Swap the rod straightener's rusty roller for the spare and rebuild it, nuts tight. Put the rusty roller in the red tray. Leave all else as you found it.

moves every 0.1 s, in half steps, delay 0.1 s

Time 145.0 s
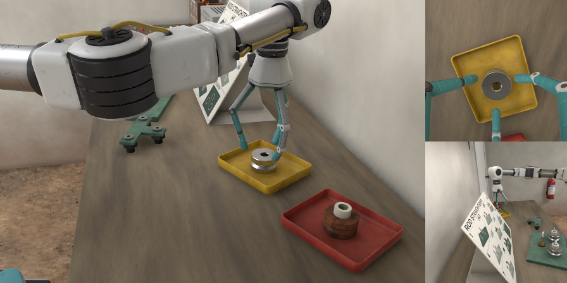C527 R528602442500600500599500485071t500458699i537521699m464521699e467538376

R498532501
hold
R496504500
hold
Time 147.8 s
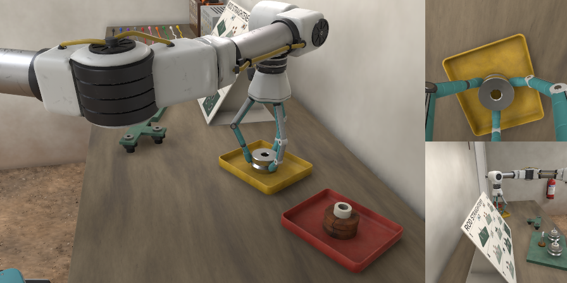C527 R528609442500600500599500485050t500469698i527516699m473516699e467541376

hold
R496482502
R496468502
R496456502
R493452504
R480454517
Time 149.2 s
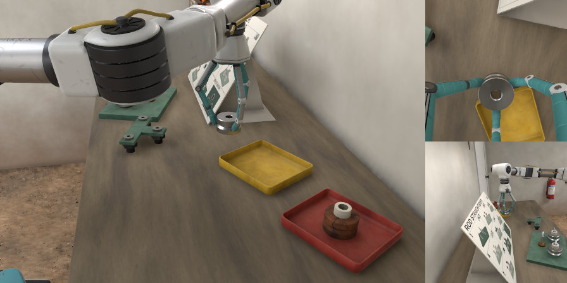C527 R507595467500600500599500485050t500469698i527516699m473516699e470536387

R393466623
R393466625
R395466624
R396468626
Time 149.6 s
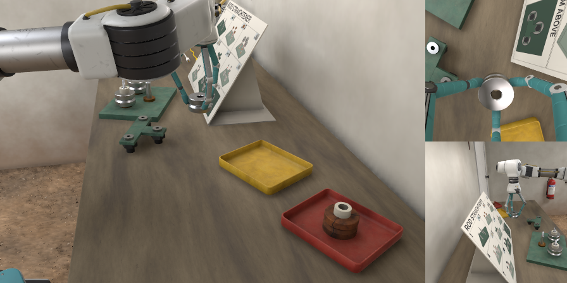C527 R488590490500600500599500485050t500469698i527516699m473516699e472532407

R398468625
R398468625
R398468625t500526493i465478486m536480487
R399470627
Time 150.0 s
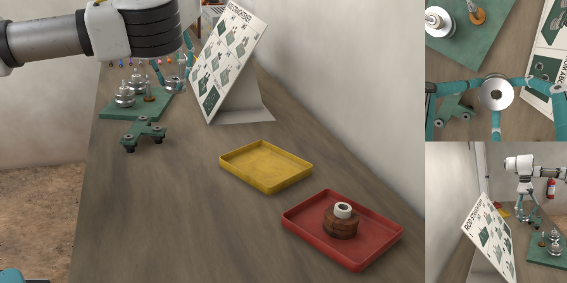C527 R473587509500600500599500485050t500469698i527516699m473516699e472530422

R401474623
R416484607
R434492581e469490579
R460498548i465480486m534480487e481496546
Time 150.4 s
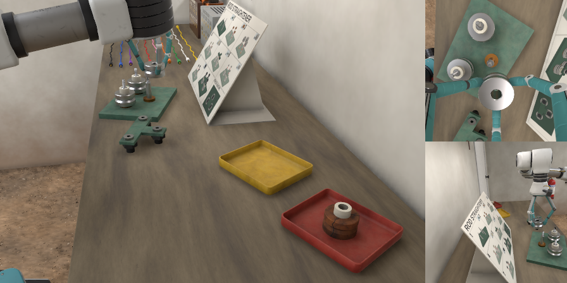C527 R456583532500600499599500485050t500469698i527515699m473516699e465527447

Re491496518
hold
hold
hold
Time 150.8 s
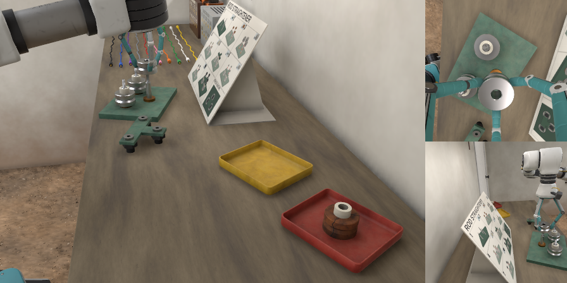C527 R453584536500600500599500485050t500469698i527516699m473516699e464526449

hold
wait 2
R496496500
R496502500
R496508500
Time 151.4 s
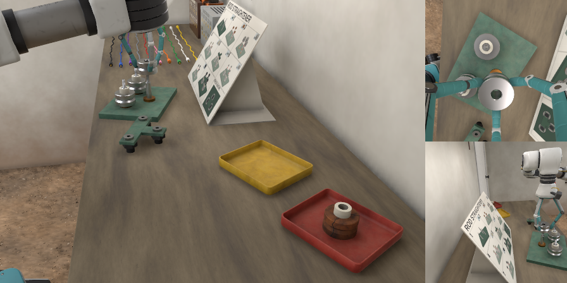C527 R453584536500600500599500485050t500469698i527516699m473516699e464527449

R496518500
R497524499
R497528499
R497524499
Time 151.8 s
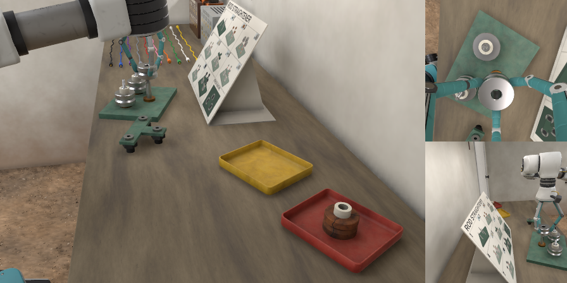C527 R453589536500600500599500485050t500469698i527516699m473516699e464529448

R496518502
R496512502
hold
hold
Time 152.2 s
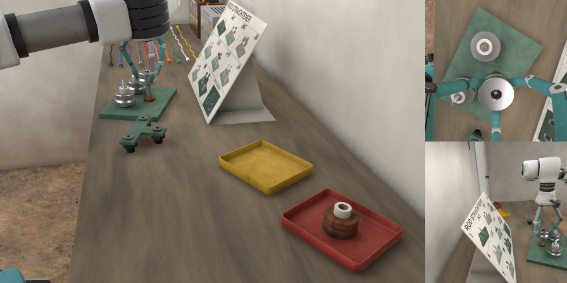C527 R453592536500600500599500485050t500469698i527516699m473516699e464530448

hold
hold
R497502499
R497512499
R497526499
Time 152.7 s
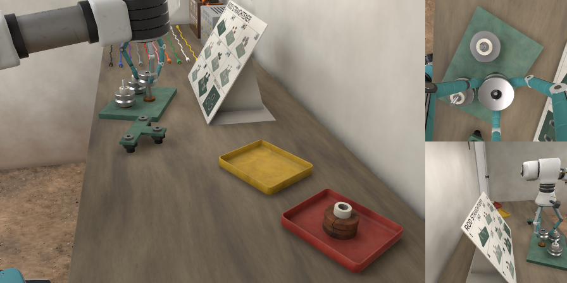C527 R453593536500600500599500485050t500469698i527516699m473516699e465531448

R498536501
R498540501
R498540501
R498528501
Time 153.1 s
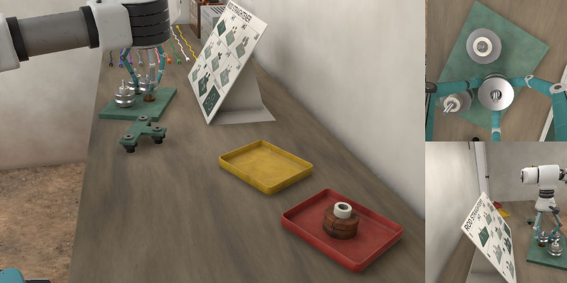C527 R453599536500600500599500485050t500469698i527516699m473516699e465534448

R497518499
hold
hold
hold
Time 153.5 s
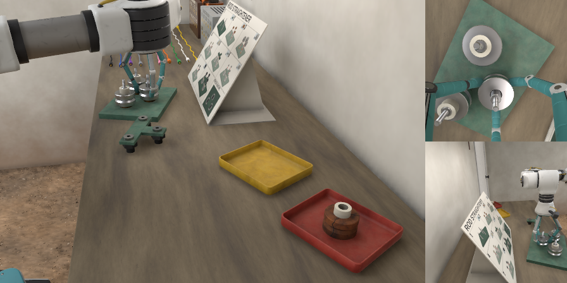C527 R453603536500600500599500485050t500469698i527516699m473516699e465536448

R498494501
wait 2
R498498501t500513497i482490495m518490495
Rt500501500i500500501m501500500
Rt500499500i501500500m499501500
Rt500499500i501501500m499501500
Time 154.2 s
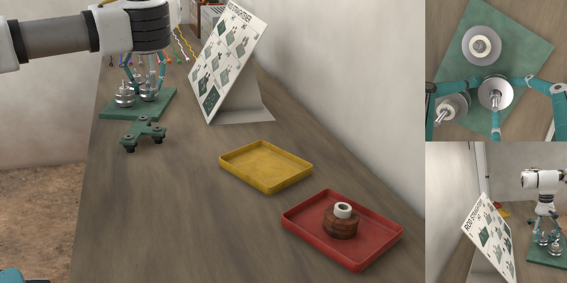C527 R453603536500600500599500485053t500467698i528516700m471516699e465537448

Rt500499500i501501500m499501500
R496498500t500498500i502501500m499501500
Rt500493500i507504500m494504500
Rt500492501
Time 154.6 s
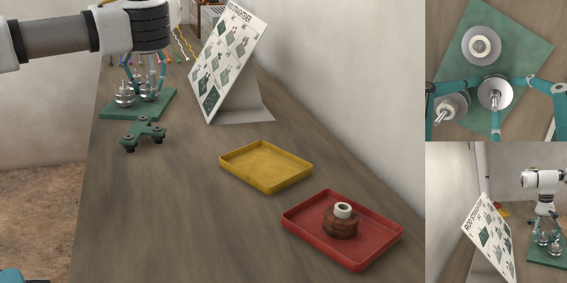C527 R453603536500600500599500485059t500463698i531518699m469518699e465536448

Rt500496501
hold
Rt500501500
R497496499
R497486499
R497468499
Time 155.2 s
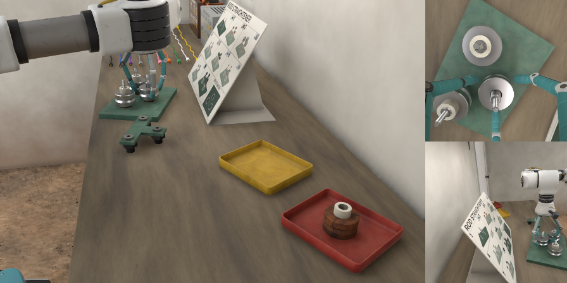C527 R453603536500600500599500485069t500459699i535521699m464521699e465537448

R498444501
R496422502
R496418500
R496426500
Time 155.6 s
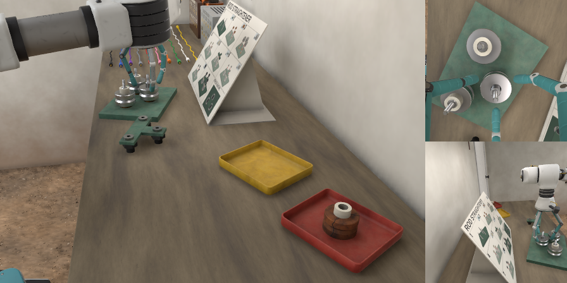C527 R453596536500600500599500485069t500459699i535521699m464521699e465533448

R498446496
R503464496
R515480477499502498500
R536488448499506498500
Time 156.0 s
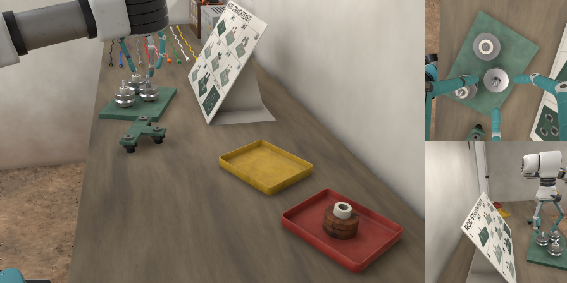C527 R453586536500600500599500485069t500459699i535521699m464521699e464528448

R557496414500508500500t500505500i495497500m504497500
R575500389500510500500t500511500i491494500m509494500
R584506375500512500500t500512500i490494500m510494500
R589506371500514500500t500506499i493496499m507496499
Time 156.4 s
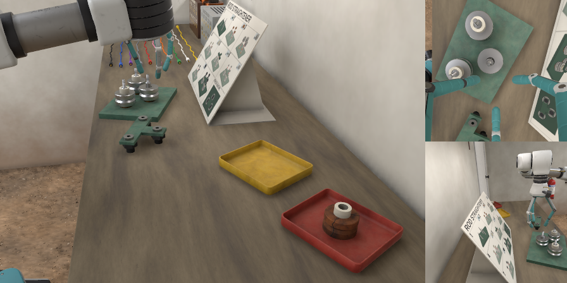C527 R461585524500600500598500481060t500464699i531518699m468518699e468528436

R589506371500514500500t500522494i472484491m528485491
R589506371498514501500t500501500i498499500m502499500e512510375
R589508371497512499500t500514497i483490495m517490495
R589508371497512499500t500489504i514508505m486508505
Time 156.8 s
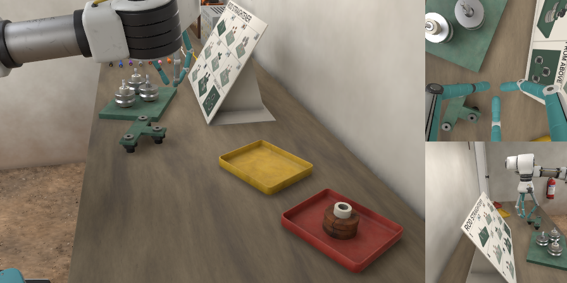C527 R478587500500600501596500472023t500479697i514508696m486508696e472531409

R587506372499512498500t500493502
R587506372500514500500
R589506371500514500500
R589506371498514501500
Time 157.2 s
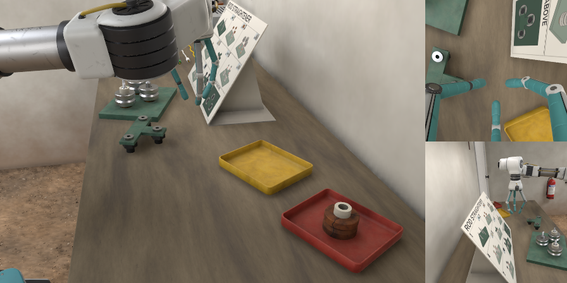C527 R492588481500600501594500466042t500472700i523513700m476514699e471532395

R589506371497512499500
R589506371499512498500e478506423
R589506371499512498500e478506431
R589506371499514498500e477504438
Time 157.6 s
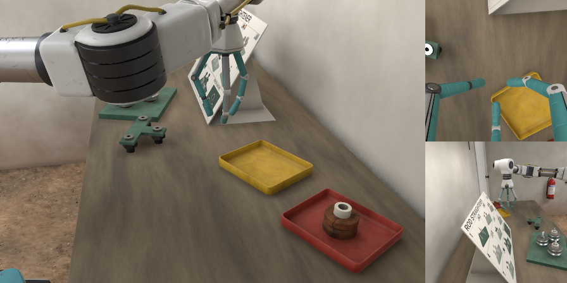C527 R507590459500600500591500459043t500472700i524514700m475514700e468535380

R589506371500514500500e481506451
R587506372499514498500e483506459
R589506371499514498500e485504467
R587504372499512498500
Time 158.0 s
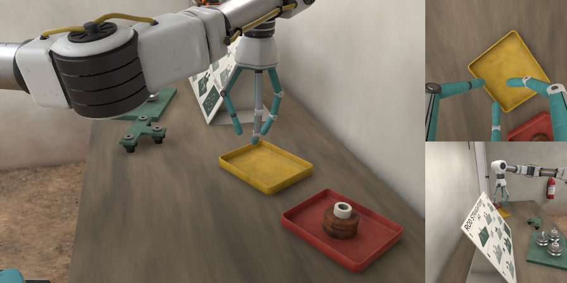C527 R522591436500600501588501452043t500472700i524514700m475514700e464535370

R589504371499512498500
R587506372499512498500
R589506371499514498500
R588506369499514498500
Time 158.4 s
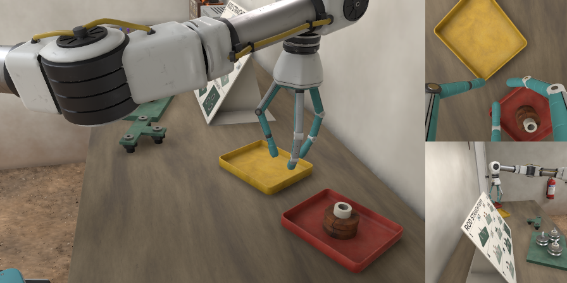C527 R538593415500600501584501446043t500472700i524514700m475514700e463535367

R579504383499512498500
R563504404497510499500
R541502436
R521498467496504497500
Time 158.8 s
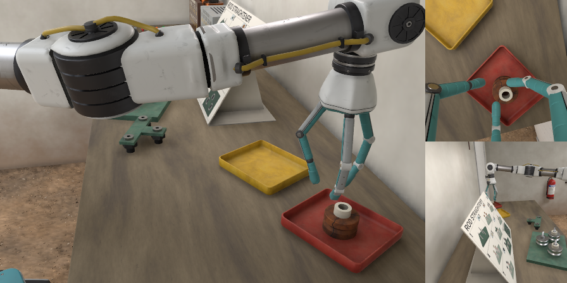C527 R553594393499600501579501439043t500472700i524514700m475514700e466534374

R505496488
hold
hold
hold
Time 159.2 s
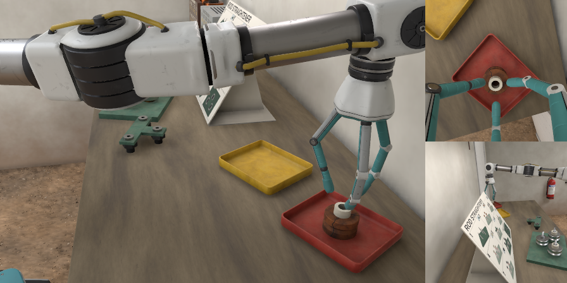C527 R555594390500600500579500438043t500472700i524514700m475514700e466534375

hold
hold
R494498501
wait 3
R493506504
R493514504
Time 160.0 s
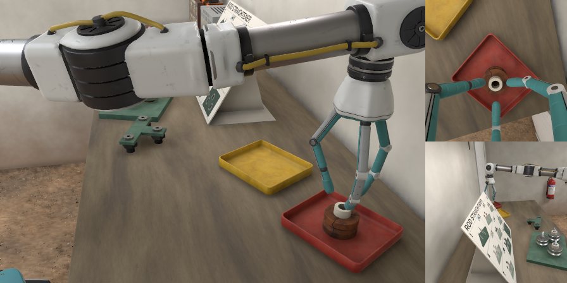C527 R555595390500600500579500438043t500472700i524514700m475514700e466534375

R493528504
R495534503t500502500i498499500m502499500
R495532503t500506499i493496498m507496498
R496522502t500502500i499499500m502499500
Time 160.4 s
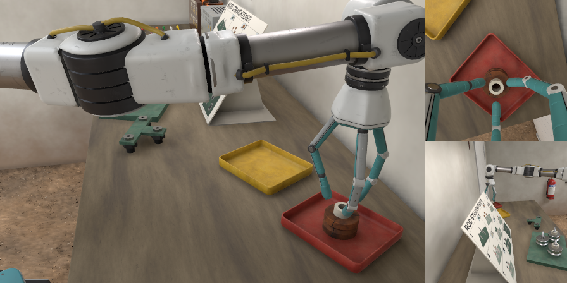C527 R555599390500600500579500438043t500472700i524514700m476514700e466536374

R496510500
hold
hold
Rt500503500i497499500m502499500
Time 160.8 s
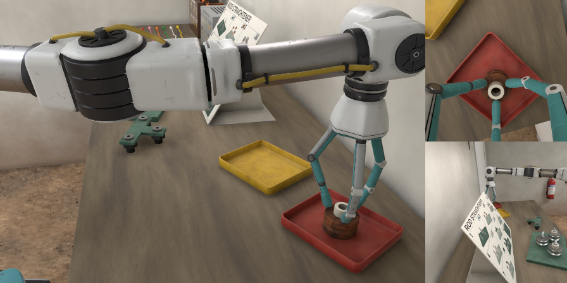C527 R555602390500600500579500438038t500475699i522513700m478513699e466537374

Rt500505500i495498500m504497500
Rt500505500
Rt500505500i496497500m504498500
Rt500504499i495496499m505497499
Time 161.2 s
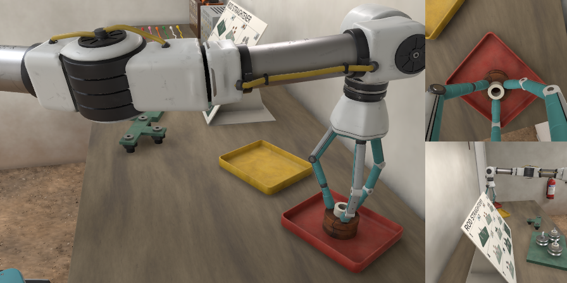C527 R555602390500600500579500438028t500480699i517510700m482510699e466537374

Rt500516494i480488492m520489492
Rt500502499i497499499m502499499
Rt500510497i487493495m512493496
Rt500517494i477486490m522487491
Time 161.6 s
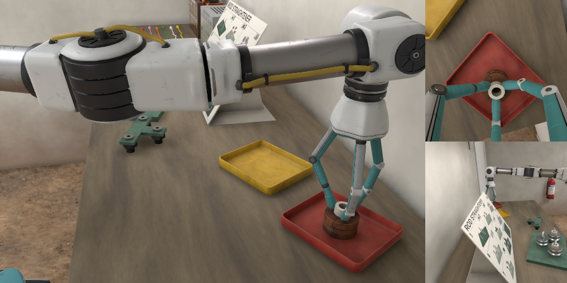C527 R555602390500600500579500438023t500483698i515509699m484509699e466537374

Rt500525491i468481485m531482486
Rt500523491i469482485
Rt500521492i470482486m528485487
Rt500520493i472483487m527486488
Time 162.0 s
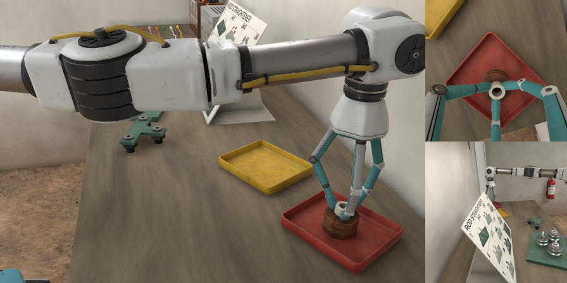C527 R555602390500600500579500438020t500485698i515509699m485508698e466537374

Rt500519494i473483488
Rm526486489
hold
Rt500518494i473484488m525487489
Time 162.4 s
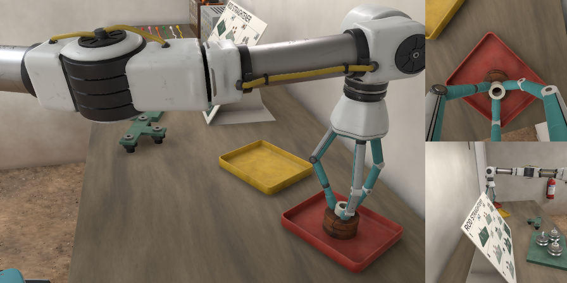C527 R555602390500600500579500438021t500485698i515509699m486508698e466537374

R492490506t500517494i475485489m524488490
R485480515m523488491
R469472536t500516495
R445472569
R425476599
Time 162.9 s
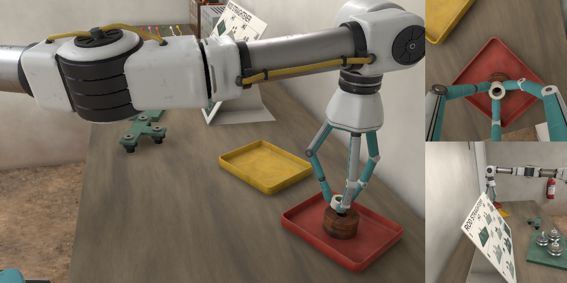C527 R552600393500600500579499438021t500484698i515509699m485508698e465537372

R413480619
R408482626e494500488
R406484627i476486490m523489491
R405484626
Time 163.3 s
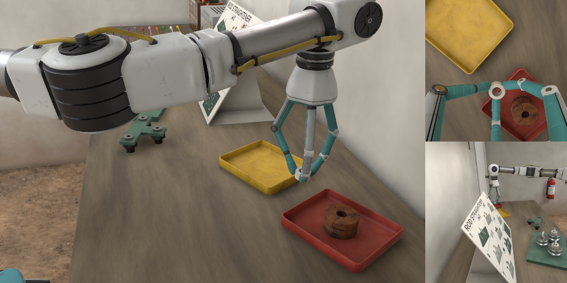C527 R539597413501600499579499438021t500484698i515509699m486508698e463537367

R406484627
R406484627
R406484627
R406484627t500515495m522490491
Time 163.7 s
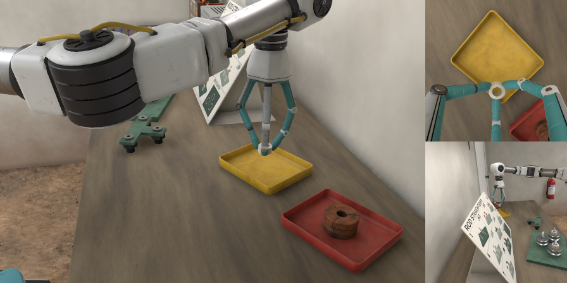C527 R522594437501600499579499438021t500484698i516509699m486509698e464537370

R406484627e519492551
R408484626
R408484626
R408484626t500516495i475486489m523489491
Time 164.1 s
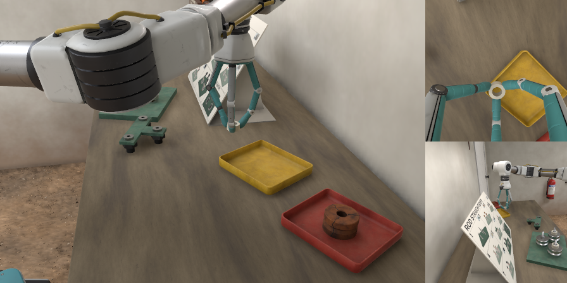C527 R507592458501600499579499438021t500484698i516509699m486509698e468535380

R408486626
R406484627
R406484627503500501500e516490591
R406484627e512486597
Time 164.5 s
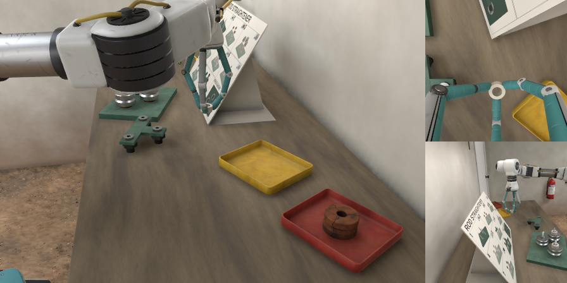C527 R494590477500600499579499438021t500484698i516509699m486509698e471534391

R408484626
R408484626
R408486626t501515496i475487490m522489492
R408486626
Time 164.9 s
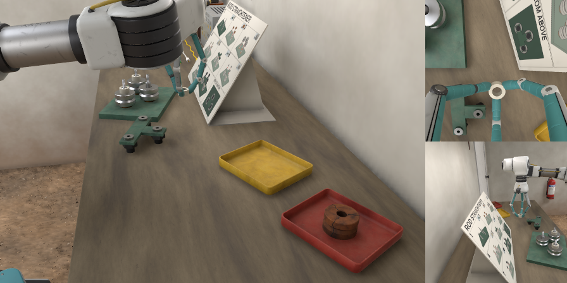C527 R479588499500600500579500438021t500484698i516509699m486509698e472531409

R408486626
R407486625t501513496i478488491m520490492
R407486625t501511496i480489492m517492493
R415490614t501509497i483491493m515493494
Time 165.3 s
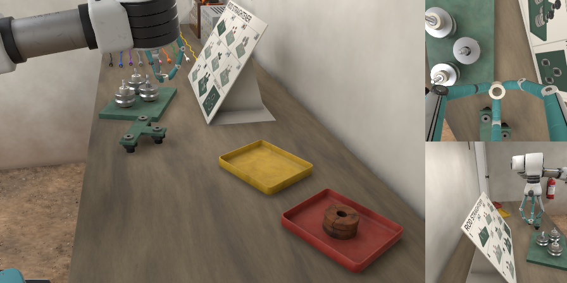C527 R464586520500600500579500438021t500484698i516509699m486509699e470530430

R430498595t501508498i484491494m514494495
R451502566t501508498
R473502534t501509497i482490493m515493494
Rt501510497i482491494m514493495
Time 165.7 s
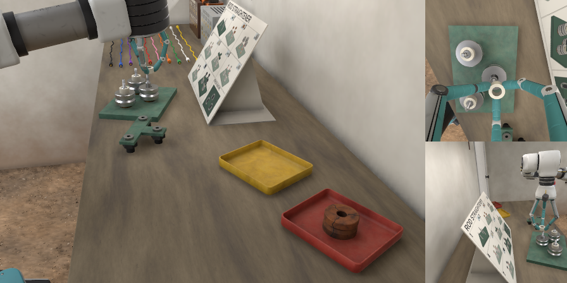C527 R453586536500600500579500438022t500484699i516509699m486509699e464528449

hold
hold
Rt501509497i483492493
hold
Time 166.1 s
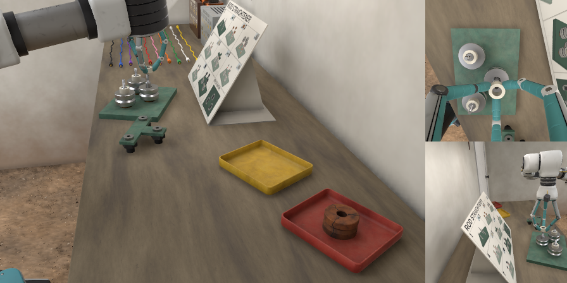C527 R452586536500600500579500438021t500484699i516509699m486509699e464528449

Rt501508498i483492494m513494496
R499498498t501509497i482491493m514493495
Rt501510497i480490492m515493494
Rt501510497i481491493
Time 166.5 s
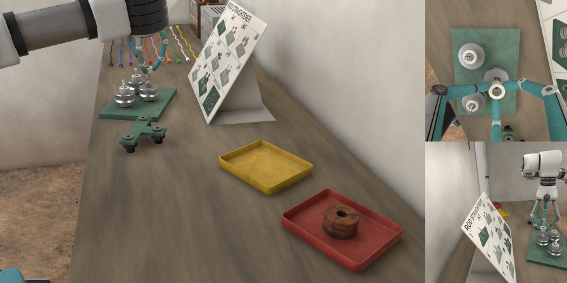C527 R453586536500600500579500438021t500484699i516509699m485509699e464529449

Rt501510497
R498498501t501510497
Rt501510497i480490492
hold
Rt501510497i480489492m516492494
R496500500
R496502500
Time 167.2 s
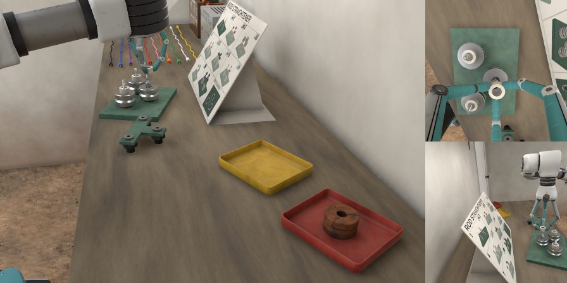C527 R453586536500600500579500438021t500484699i515509699m485509699e464529449

R496508500
R496514500
R496522500
R496530500
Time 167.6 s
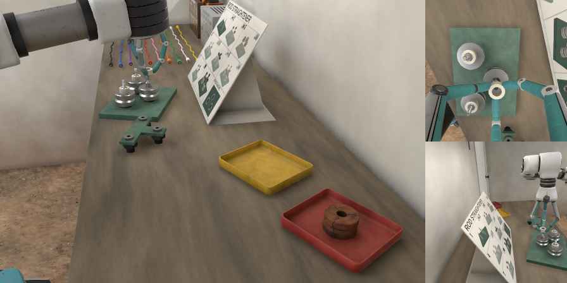C527 R453588536500600500579500438021t500484699i515509699m485509699e464530449

R497532499e503512496
R497532499
R497524499
R496516500
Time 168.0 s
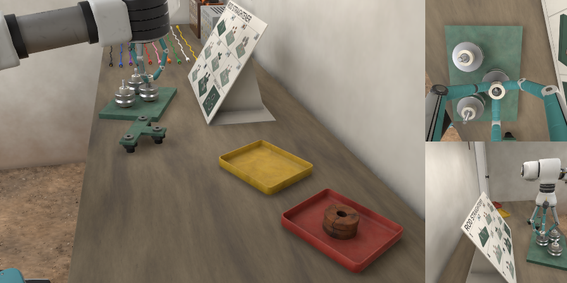C527 R453594536500600500579500438021t500484699i515509699m485509699e465532448

hold
hold
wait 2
R498506501
R498510501
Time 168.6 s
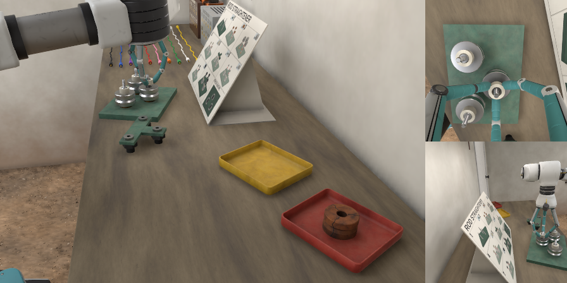C527 R452595536500600500579500438021t500484699i515509699m485509699e465532448

R497514499t501511497m516494495
R497512499
R497508499
Rt501510497i481490493
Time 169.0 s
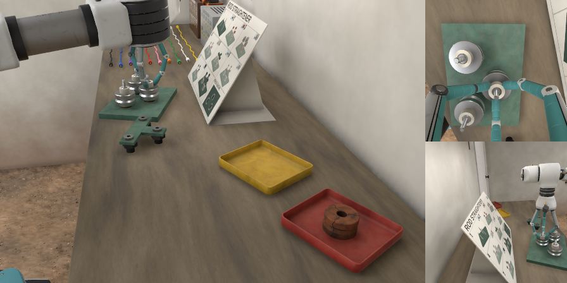C527 R452597536500600500579500438021t500484699i515509699m485509699e465533448

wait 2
R498500501t500505499i491495497m508497498
Rt500501500i500500501m500500501
Rt500499500i501501500m499500500
Rt500498500i501501500m499501500
Ri501501499m498501499
Rt500497500i502501500m498502500
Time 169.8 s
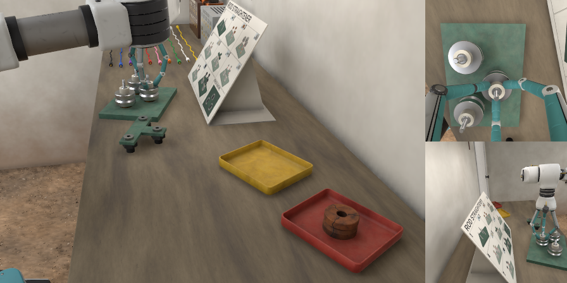C527 R452598536500600500579500438025t500482699i517510699m484509699e465533448

Rt500492500i507504500m494504500
Rt500490501m493505501
Rt500491501i507504501m492505501
Rm494503501
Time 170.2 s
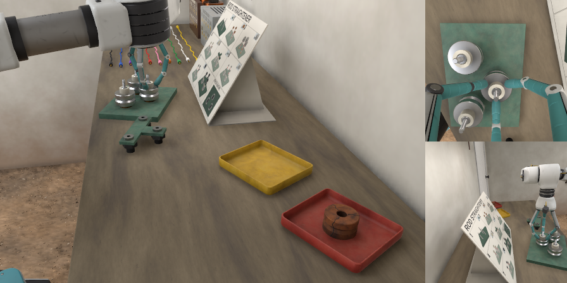C527 R453598536500600500579500438039t500474699i523513699m479513699e465534448

Rt500499500i502501501m495502501
Rt500502500
R497490499t500503500i501501501m501499501
R497476499m503498500
